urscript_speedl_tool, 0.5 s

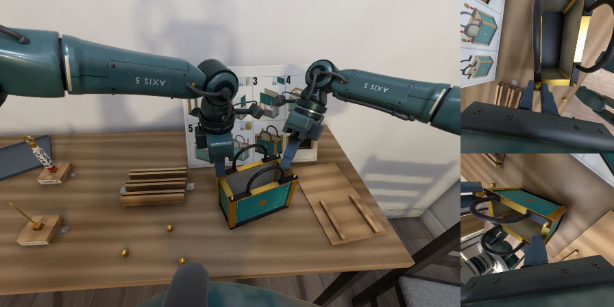R 135 386 375, -32 85 -42, 52 53 68, 0. L -25 375 350, 0 100 1, 17 1 -99, 15. Base. Head -9 43. Camera 523, 0 69 73, 100 0 0

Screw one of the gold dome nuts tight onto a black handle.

speedl(in_tool([0.000, 0.000, 0.000, 0.00, 0.00, 0.00]), a=5) # right
rq_move(255) # right
speedl(in_tool([0.000, -0.001, -0.010, 0.00, 0.00, 0.00]), a=5) # left
rq_move(255) # left
set_base([0.000, 0.000, 0.000])
set_head([0.00, 0.00])
